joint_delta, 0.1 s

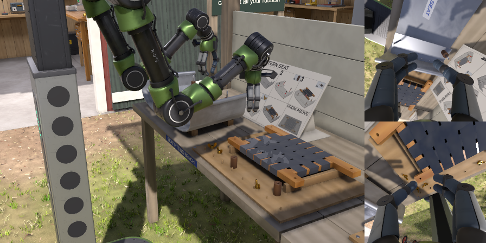R joints 0 13 111 37 -101 130, 538 -154 964, 0 1 -100, -42 -91 -1, 32, tips 0 -25 146, 12 24 147, -12 24 147. L joints -9 15 120 -19 -97 -159, 547 181 1021, 0 0 -100, 93 36 0, 31, tips 0 25 145, 12 -24 146, -12 -24 146. Torso joints 646. Base. Camera -231 -1230 1401, 39 85 -36, 91 -42 -2

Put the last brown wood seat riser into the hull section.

R588464505527476420501t500500500i500500500m500500500 L415477502498513518501t500500500i500499500m500500500 B500500500
